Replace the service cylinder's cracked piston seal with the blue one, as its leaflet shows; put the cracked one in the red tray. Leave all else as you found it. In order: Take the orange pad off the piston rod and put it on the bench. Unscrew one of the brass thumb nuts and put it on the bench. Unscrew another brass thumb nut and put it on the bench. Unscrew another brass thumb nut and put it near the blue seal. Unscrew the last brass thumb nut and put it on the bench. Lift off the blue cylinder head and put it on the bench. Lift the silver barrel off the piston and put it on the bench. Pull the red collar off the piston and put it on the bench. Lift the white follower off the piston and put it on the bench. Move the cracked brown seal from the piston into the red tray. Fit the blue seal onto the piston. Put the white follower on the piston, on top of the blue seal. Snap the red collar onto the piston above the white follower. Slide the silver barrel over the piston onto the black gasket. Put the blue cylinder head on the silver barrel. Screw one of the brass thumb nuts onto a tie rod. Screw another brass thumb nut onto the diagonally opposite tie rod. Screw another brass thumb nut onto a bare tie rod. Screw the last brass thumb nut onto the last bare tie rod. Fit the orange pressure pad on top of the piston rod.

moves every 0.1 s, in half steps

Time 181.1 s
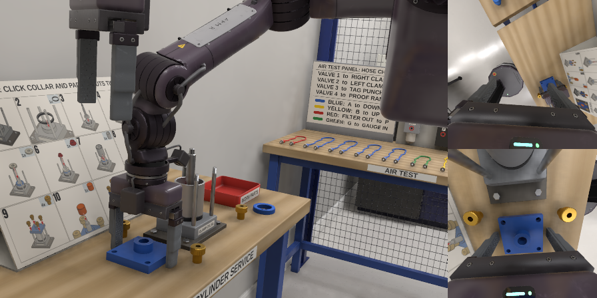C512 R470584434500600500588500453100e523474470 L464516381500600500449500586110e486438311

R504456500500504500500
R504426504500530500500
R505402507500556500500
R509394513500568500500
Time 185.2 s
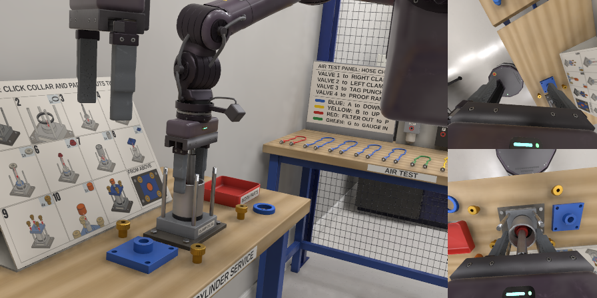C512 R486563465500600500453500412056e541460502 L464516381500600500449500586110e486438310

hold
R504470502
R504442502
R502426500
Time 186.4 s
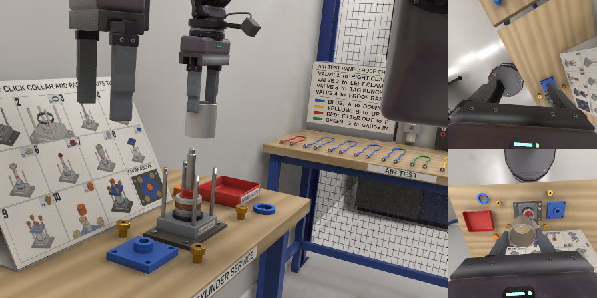C512 R490527473499600500458500409056e554436504 L464516380500600500449500586110e486439310

R541532584500488500500e541514538
R536564571500488500500e529532535
R527582555500488500500e513548529
R521594538500488500500
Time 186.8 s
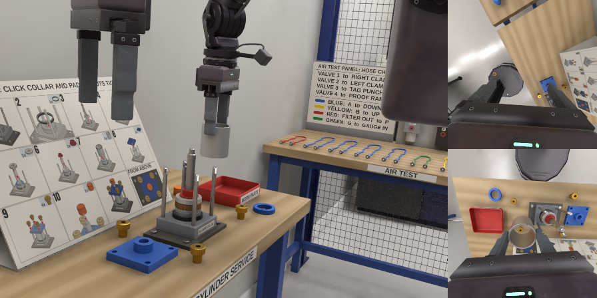C512 R496540487500600500466500406056e561443512 L465516381500600500449500586110e486439311

R514598523500488500500
R511598515502488500500
R507594509502488502500
R504578504500490502500
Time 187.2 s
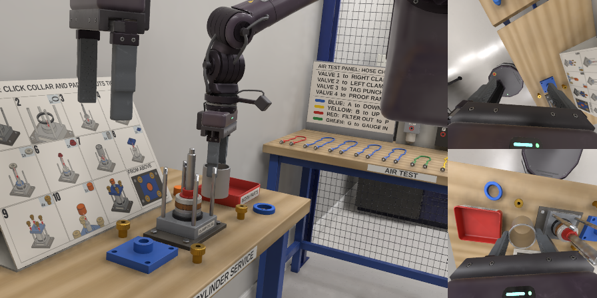C512 R498564491500600500475500403056e558454514 L464516381500600500449500586110e486439310

R504560502500494502500e488546501
R502542500e492540501
R502530500
R502514500500500500500
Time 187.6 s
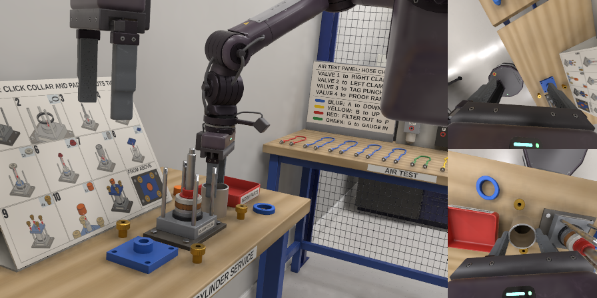C512 R498573492500600500477500403056e556461514 L464516381500600500449500586110e486438310

R504504498
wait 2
R502500500500500500510 L502498500500500500460
R502500500500500500508 L502498500500500500460
L502498500500500500460
hold
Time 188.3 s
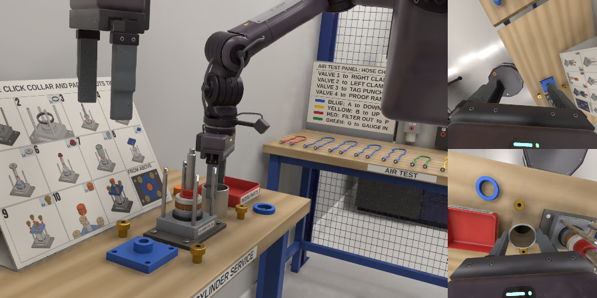C512 R498573491500600500477500403056e556462514 L464516381500600500449500586110e486438311

hold
L504500500500500500460
L504498498500500500460
L504498498500500500460
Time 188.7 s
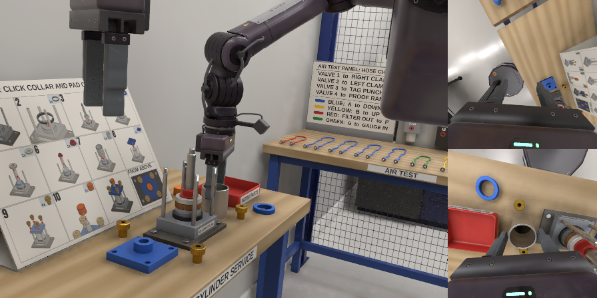C512 R498573491500600500477500403064e556462514 L464516381500600500449500586054e486439310

L502498500500500502460
L502500500500500502460
L504498500500500500500
hold
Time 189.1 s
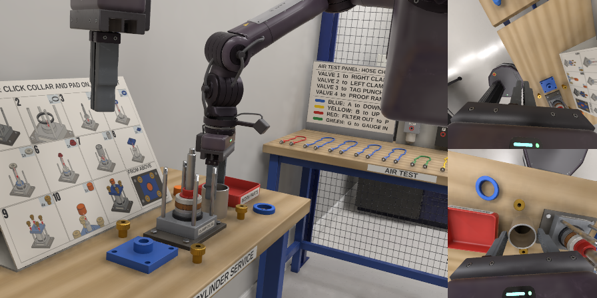C512 R498573491500600500477500403064e556462514 L464516381500600500449500586000e486439310

L502498500
hold
R502486498 L507502517e494484518
R502466498 L514508545e488464545
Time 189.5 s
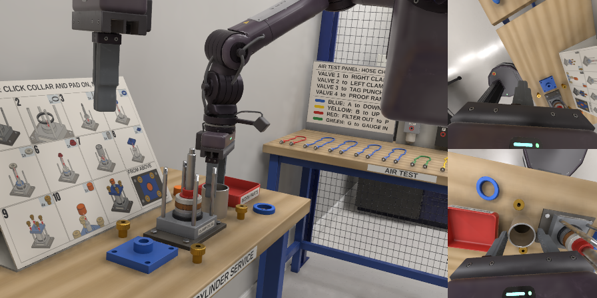C512 R498571491500600500477500403064e556461514 L465517383500600500449500586000e485437312

R500442502501492512500 L522512570e478462570
R496422502505482535500 L526514589e470470586
R497410492507474551500 L527514597e469478596
R500408476505472557500e625502541 L529516597500498500500e473486598
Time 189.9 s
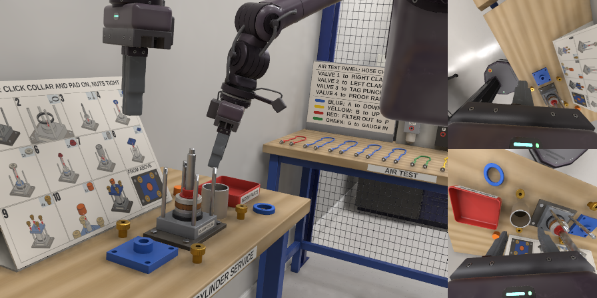C512 R497554490472596502492500400064e571453520 L470520403500600499449501586000e480430329

R504428456501472556500e626530533 L529518597e477494600
R512462433499472556500 L525518597e481500601
R513498423495472556500e601564511 L522518592e487504595
R512528433493476552500e590582502 L523518584e494508590
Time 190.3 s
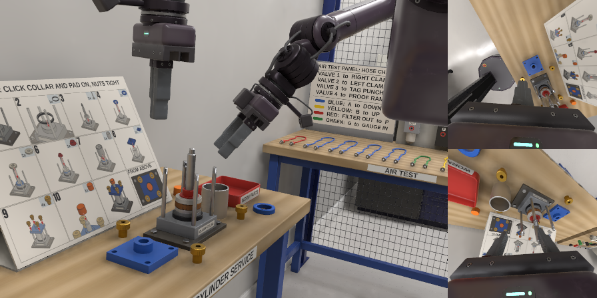C512 R499548476436576490514499401064e597463525 L476525424500600499448501585000e476429352

R510546451492478545500e569582494 L523518582e500510586
R507550468492480541500e541568492 L522520586502498500500e504514591
R503548484493484535500e513550493 L522524590e504530593
R503538492494488526500e496534496 L524526592e512534593
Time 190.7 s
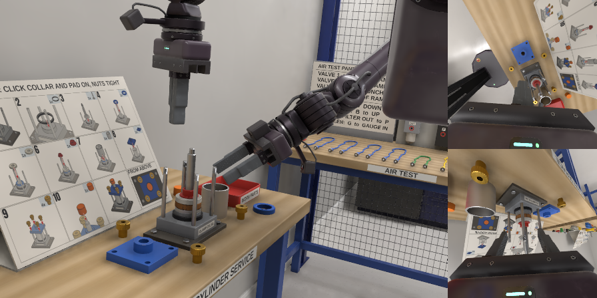C512 R500558470419555477527500404064e607477524 L481530444500600499447501585000e477433372

R501524494497492516500e494524497 L522528588
R500510496497496508500 L523530584
R502502496 L522532572
L515532552
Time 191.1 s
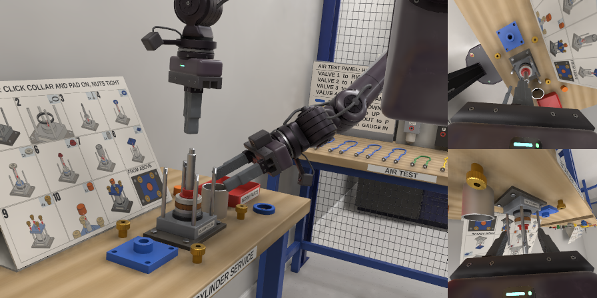C512 R500560470417550474529499404064e607480524 L486537463500600499447501585000e483440391

L507530531502498500500
L503526510
L500522498
L500516496
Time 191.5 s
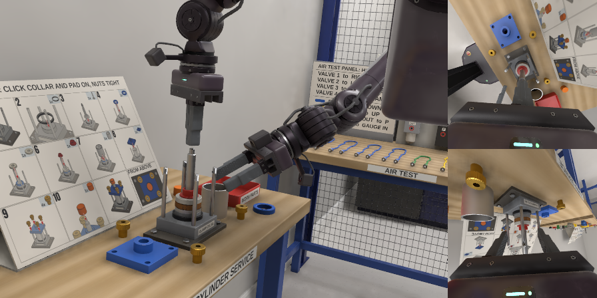C512 R500560470417550474529499404064e607480524 L486542466500600500446500584000e484444395

L502512496
hold
L500500498
hold
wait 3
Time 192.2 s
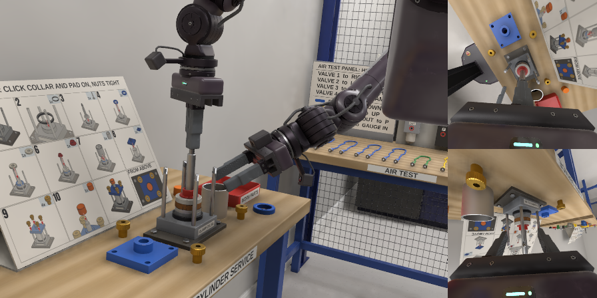C512 R500560470417550474529499404064e607480524 L486544465500600500447500584000e484445396

R498498496
hold
R498500496
hold
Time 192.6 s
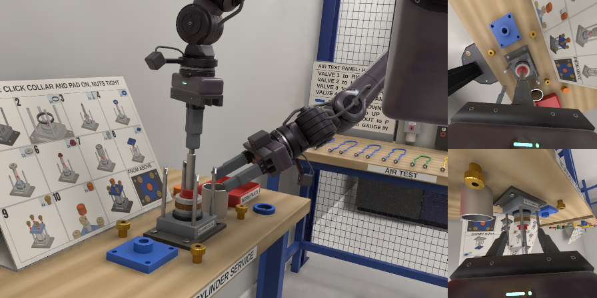C512 R499560469417550474529499404064e606480524 L486544466500600500447500584000e484445396

hold
R498498496502500500480
R479502490
R455508484
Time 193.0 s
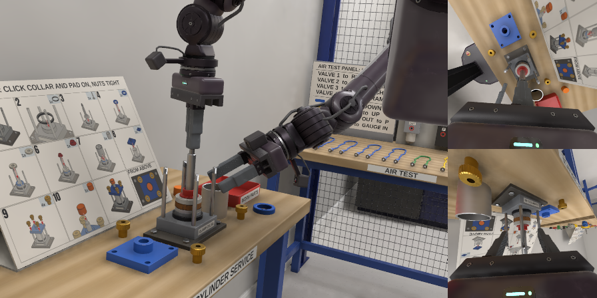C512 R496561468417550475529500404064e604481524 L486544466500600500447500584000e484445396

R445512481
R447510481500500500500
R459508484
R471506487
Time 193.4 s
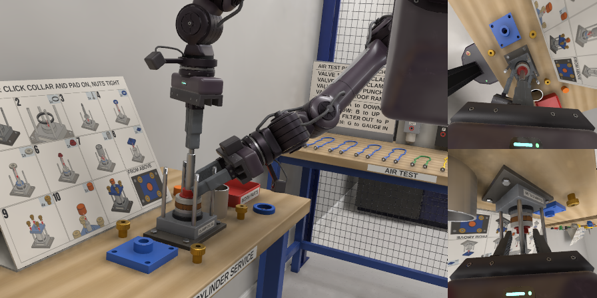C512 R485563465417550474529500404044e592485524 L486544466500600500447500585000e484445396

R487502493
hold
R500498498
hold
R500498498500500500460
R500498498500500500460
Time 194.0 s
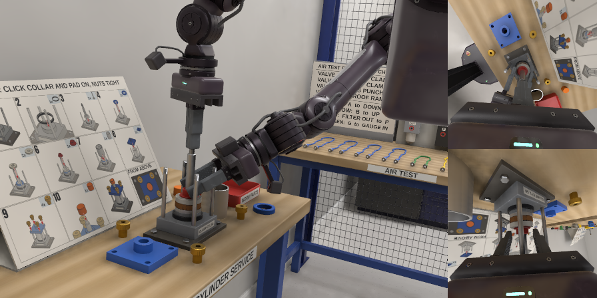C512 R484563465417550474529500404044e590486523 L486544466500600500447500584000e484445396

R500498498500500500460
R502498496500500500460
hold
hold
hold
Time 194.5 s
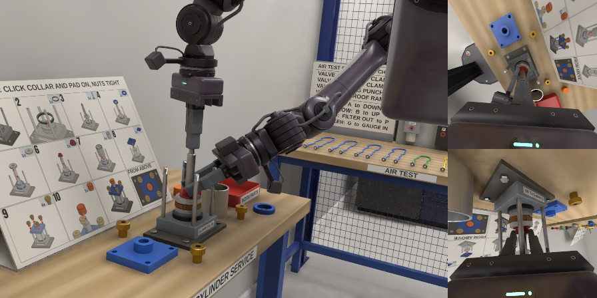C512 R484563465417550474529500404024e590486523 L486544466500600500447500585000e484445396

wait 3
R502494498
R502488498
R500482498
R502476498
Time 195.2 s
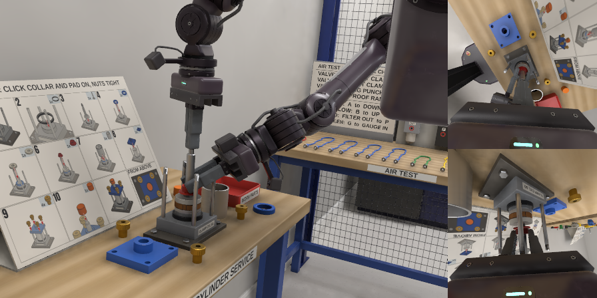C512 R484562465417550474529499404024e591485524 L486544466500600500447500585000e484445396

hold
hold
hold
hold
R500472498 L500494496500500500540
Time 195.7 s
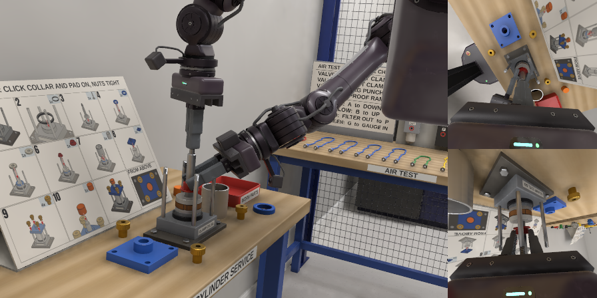C512 R484560465417550474529500404024e591485524 L486544466500600500447500585000e484445396

R500444498 L499484492500500500540
R502434496e517466508 L493470461500500500540
R500432496e515464507 L488460427500500500540
R498432496 L482460406502500500540e469462417
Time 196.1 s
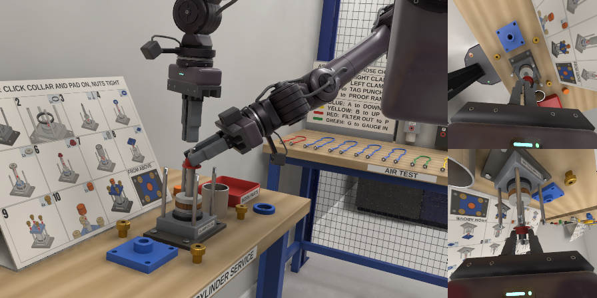C512 R484547465417550474529500404024e595478525 L484538458500600500447500585013e480441388

R504434496 L479464398500500500540
R528444502500504500500 L479468398500500500534
R553460509500506500500 L481468400
R575496511500508502500 L483468400
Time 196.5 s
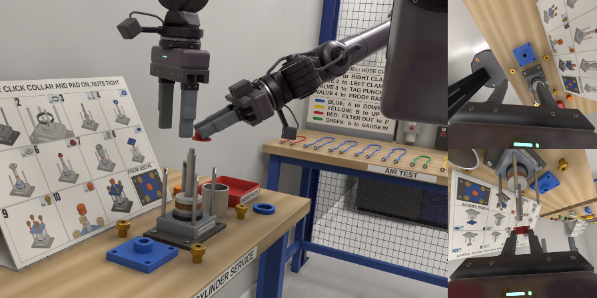C512 R490535466417550477527500404024e606473525 L479531436500600501447499585062e475435365

R583534511500508500500 L481470398498500500500e499482403
R572566508500508500500 L479470396e507484404
R554586507500508500500 L479472398e511492403
R538596505500508500500 L477474398e517500401
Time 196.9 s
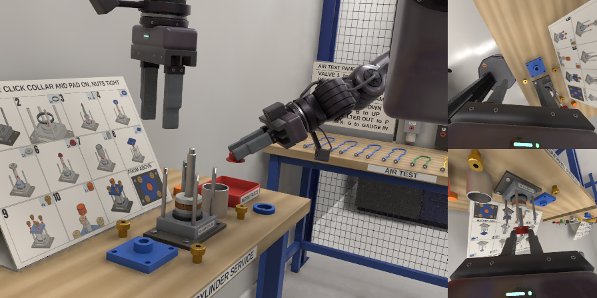C512 R506548468415550482521499402024e617476522 L475524414500600500447499585062e476432342

R526600504502508500500e464550503 L477472398e523506402
R516600501502508500500 L479472398e529512402
R512594499500508500500 L481472400e536508411
R506576501500508500500 L482474410e539502425
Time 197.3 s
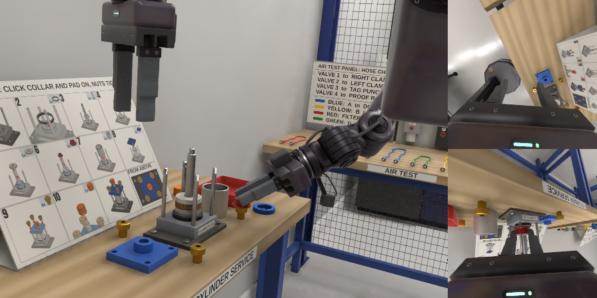C512 R509568469415550486516500401024e607487522 L470519394500600501447499585062e482434319

R504560500500506500500 L485478424e533508441
R502544500 L491484445
R502532500 L493490465
R502518500 L495494484
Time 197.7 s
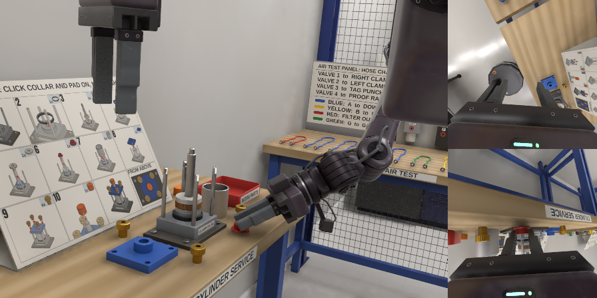C512 R510581469414550489513500401024e602494521 L467515379500600501447500585062e488437309

hold
hold
hold
hold
hold
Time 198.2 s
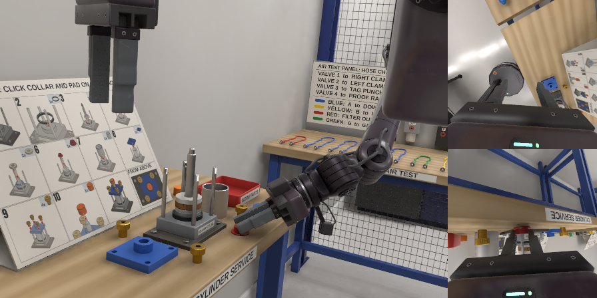C512 R510581469414550489513500401024e601495521 L467515378500600500447500585062e488437309

L504498498
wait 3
R502500500500500500534
hold
hold
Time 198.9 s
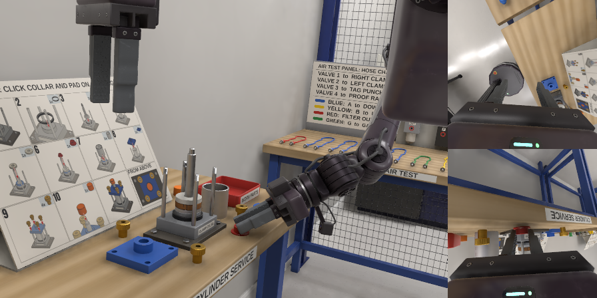C512 R510581469414550489513500401024e601495521 L467515378500600500447500585062e488437308

hold
hold
hold
hold
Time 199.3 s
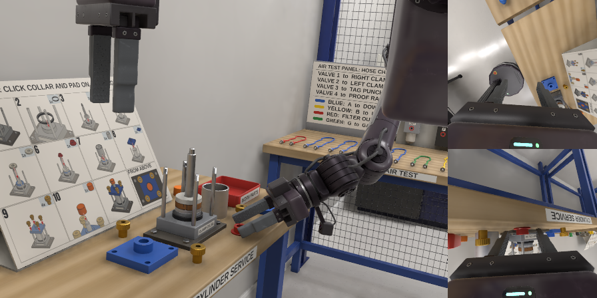C512 R510582469414550489513500401058e601495521 L467515378500600500447500585062e488437308

hold
R500490500
R500474500e522490502
R502454500500496500500e536476503
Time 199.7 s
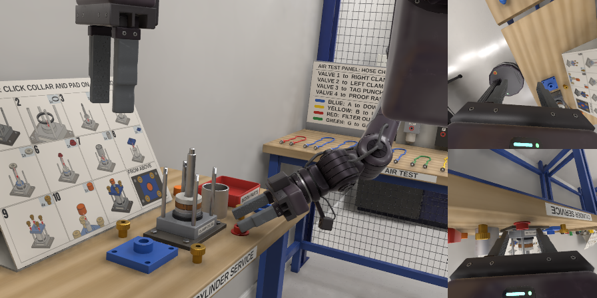C512 R510578469414550489513500401058e604494521 L467515378500600500447500585062e488437308

R502436498500490500500
R492428503500486500500
R475434510500484500500
R461454505500484500500
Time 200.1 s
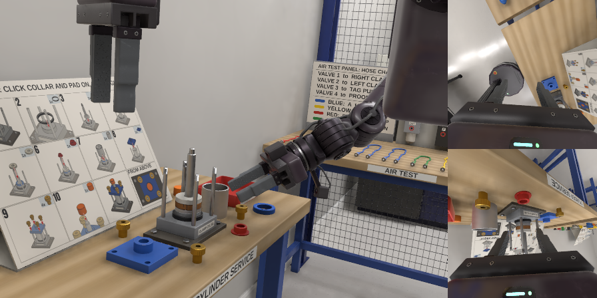C512 R506564471416550480523500403058e612484522 L467515378500600500447500585062e488437308

R452482494500486500500
R447500485500488500500
R447508483
R449510481
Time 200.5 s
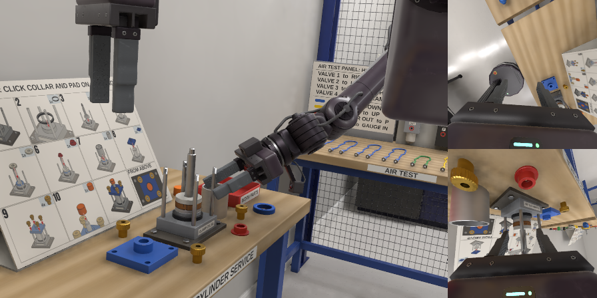C512 R494564468417550474530500405058e603485523 L467515378500600500447500585062e488437308

R449510481
R455510484
R465508487
R479504492
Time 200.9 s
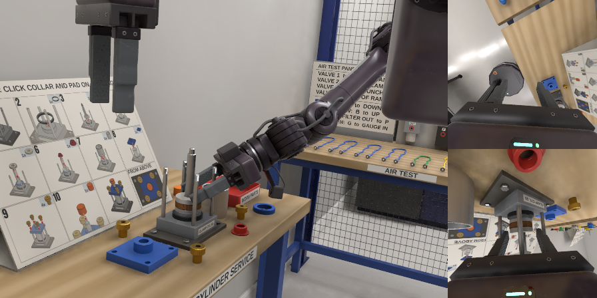C512 R484566464417550474530500405058e593490522 L467515378500600500447500585062e488437308

R492500497
Re490496501
hold
hold
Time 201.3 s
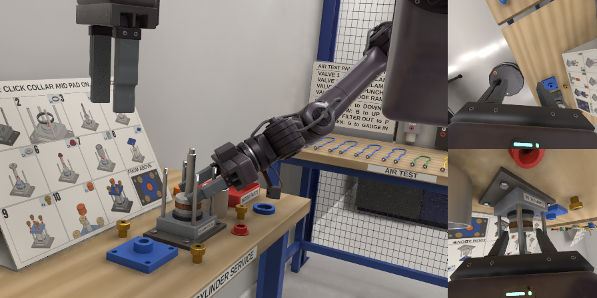C512 R484566464417550474530500404058e591490522 L467515378500600500447500585062e488437308

hold
hold
hold
R504500500
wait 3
R502498500500500500460
R502498500500500500460
R502498500500500502460
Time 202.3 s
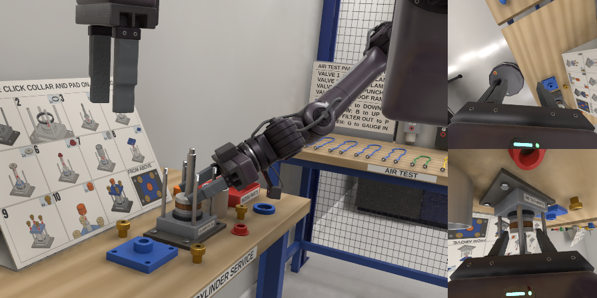C512 R484566465417550474530500404058e591490522 L467515378500600500447500585062e488437308

hold
hold
R502498498500500500490
R502498498500500500490
R502498500500500500490
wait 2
